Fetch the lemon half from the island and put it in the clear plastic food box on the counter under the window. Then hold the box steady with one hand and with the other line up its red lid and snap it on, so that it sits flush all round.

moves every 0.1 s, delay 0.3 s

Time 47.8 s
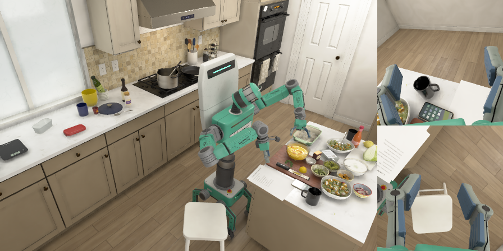C532 R622759567533594490473500404052e530745556 L689755621474524407404500526101e713726754

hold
R510507509500498500503 L504497514
R523516518500497500505 L509494529
R534525527500495500500 L515491543
R540529533500494500508 L517491550
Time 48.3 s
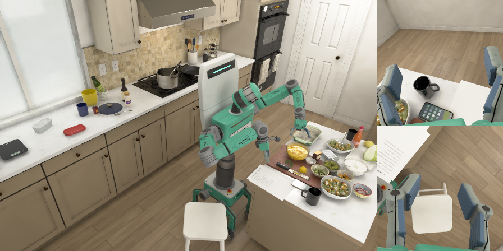C532 R622759567533594490473500404052e530745556 L689755621474524407404500526101e713726754

R543532535500493500500 L518491553
R544532534500493499503e545510503 L518491553e487513550
R543532533500494499500e545513505 L518490552e486517548
R542532533500494499503e546512507 L516490550e485519544
R542532533500493499500e546512510 L513491543e489523536
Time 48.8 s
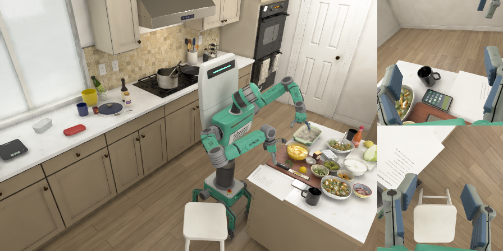C532 R640773581533594494482500402061e546747556 L697751642474524406404500526101e709729777

R541532532500493499504e546514513 L510493533e495526525
R542533531500493499500 L506496517
R542533531500493499503 L501498505
R541532531500493499500
R541532531500494499500
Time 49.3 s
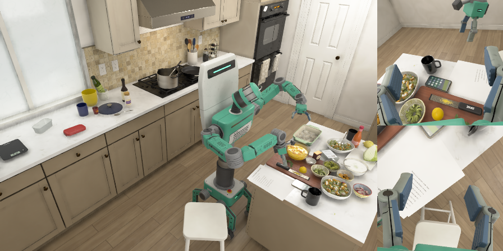C532 R663791599534594498494500400071e571753560 L705748666474524406404500527101e703741800

R542532532500494499500
R542532532500493499500e542523532
R542532532500493499500e541525536
R542532531500494499500
R542531532500494499500
